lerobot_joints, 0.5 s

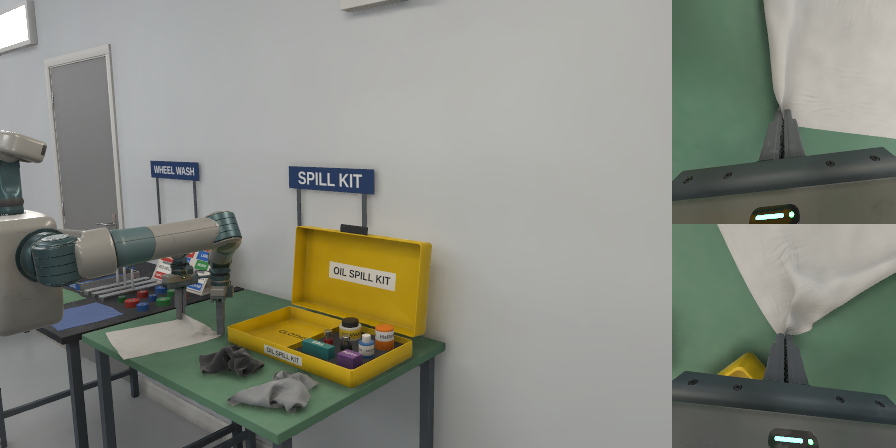R joints 95 14 -120 79 -76 64 -75, 661 -59 22, -4 0 -100, 71 71 -3, 2. L joints 75 32 -84 85 79 -88 -37, 662 192 21, -4 0 -100, -100 0 4, 3. Torso joints 730. Base. Camera -453 -1617 697, 73 66 -16, 67 -74 -1
{"right_j1.pos": 95.3, "right_j2.pos": 13.6, "right_j3.pos": -119.7, "right_j4.pos": 79.1, "right_j5.pos": -76.3, "right_j6.pos": 64.1, "right_j7.pos": -74.5, "right_grip.pos": 2, "left_j1.pos": 74.8, "left_j2.pos": 31.8, "left_j3.pos": -83.9, "left_j4.pos": 84.9, "left_j5.pos": 78.9, "left_j6.pos": -88.4, "left_j7.pos": -37.2, "left_grip.pos": 2, "t1.pos": 730.3, "forward.pos": 0.0, "left.pos": 0.0, "turn_left.pos": 0.0}

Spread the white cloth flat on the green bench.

{"right_j1.pos": 94.9, "right_j2.pos": 13.1, "right_j3.pos": -120.2, "right_j4.pos": 78.1, "right_j5.pos": -78.5, "right_j6.pos": 62.5, "right_j7.pos": -74.0, "right_grip.pos": 0, "left_j1.pos": 74.3, "left_j2.pos": 31.5, "left_j3.pos": -84.0, "left_j4.pos": 84.2, "left_j5.pos": 76.6, "left_j6.pos": -86.4, "left_j7.pos": -37.5, "left_grip.pos": 3, "t1.pos": 730.1, "forward.pos": -0.1, "left.pos": 0.1, "turn_left.pos": 0.0}
